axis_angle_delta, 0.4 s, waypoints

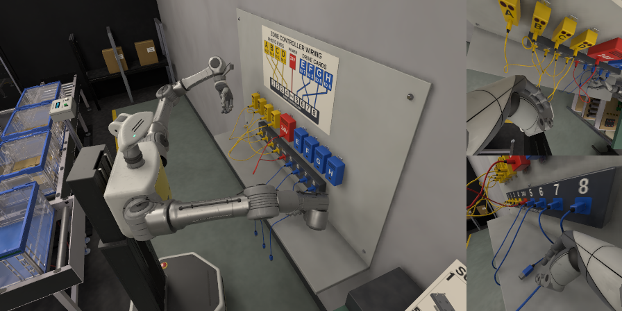R 654 -19 823, -54 45 -72, 64 77 0, 10, tips 15 32 134, 17 69 135, 7 47 80, -11 43 71. L 441 402 1172, -24 -89 -38, -38 -27 88, 21, tips 16 -32 134, 25 -69 136, 6 -70 135, -11 -70 131. Base. Camera 365 -898 1856, 5 80 -60, 99 -14 -10

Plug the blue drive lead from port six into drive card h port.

right position: -0.3 -0.1 0.3; gripper: 1.0; thumb: 0.0 0.0 0.0; index: -0.1 0.0 0.0; middle: -0.1 0.0 0.0; ring: 0.0 0.1 0.0
left position: 0.0 0.0 0.0; gripper: 2.1; thumb: 0.0 0.0 0.0; index: -0.1 0.0 0.0; middle: 0.0 0.0 0.0; ring: 0.0 -0.1 0.0
